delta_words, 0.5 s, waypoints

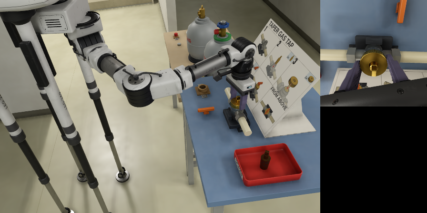R 227 693 814, 0 100 0, -34 0 94, 51. Base. Camera 784, -6 64 76, 100 10 0

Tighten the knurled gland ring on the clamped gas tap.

R away 1 cw 63 close 10 B500500500
